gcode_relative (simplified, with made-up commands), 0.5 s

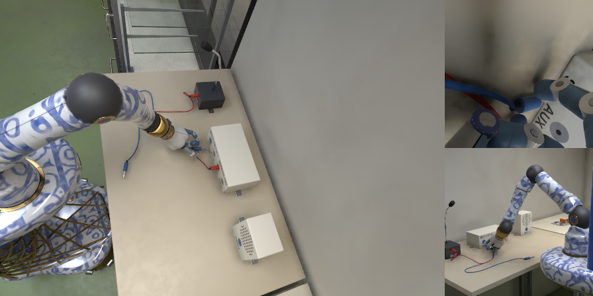R 623 -38 7, 63 -30 -71, 64 -32 70, 36, tips 0 29 102, 21 12 147, -22 12 147. Base. Camera 323 -380 903, 40 29 -87, 86 -44 25

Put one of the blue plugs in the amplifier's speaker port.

G91 G1 X0.0 Y0.0 Z0.0 A0.0 B0.0 C0.0 S8.5
M100 (index) -10.8 -6.9 -0.9
M100 (middle) 9.4 -6.3 0.7
